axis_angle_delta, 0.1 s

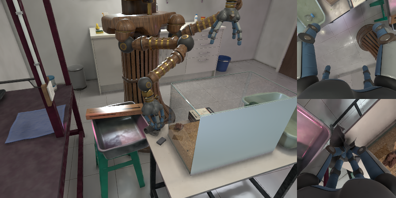R 629 -344 719, 27 13 -95, 94 -24 24, 1, tips 0 -12 179, 12 3 179, 0 9 180, -9 -2 182. L 606 184 1170, 0 0 -100, 0 -100 0, 195, tips 0 110 179, 110 0 179, 0 -110 179, -110 0 179. Camera 1320 -870 1450, -71 47 -52, 56 83 -1

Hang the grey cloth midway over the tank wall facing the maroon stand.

right position: 0.4 0.0 2.3; rotation: -0.04 0.04 1.00 1.5; gripper: 0.0; thumb: 0.0 1.5 -0.9; index: -2.2 -0.3 -1.4; middle: 0.1 -2.4 -1.6; ring: 2.7 0.2 -1.7
left position: 0.0 0.0 0.0; rotation: 0.45 -0.89 -0.03 0.1
